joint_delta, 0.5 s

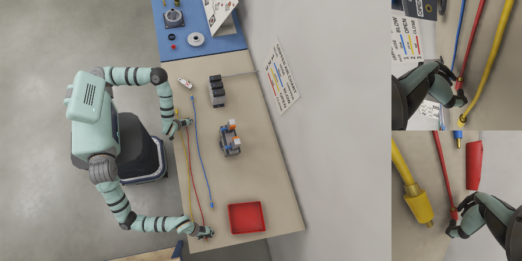R joints 8 48 19 93 39 -71 0, 464 -634 8, 1 -63 -77, 100 2 0, 14, tips 15 21 90, 15 57 92, 5 37 62. L joints 113 14 -118 98 100 -103 133, 462 51 7, 0 60 -80, -100 1 0, 13, tips 14 -21 91, 14 -58 92, 5 -37 62. Torso joints 230. Base. Camera 445 -431 1227, 6 31 -95, 98 -18 0

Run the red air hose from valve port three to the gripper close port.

R497497498496495509497498t500502500i500497500m500500500 L494497498495494502501497t500497500i500503500m501500500 B500500500
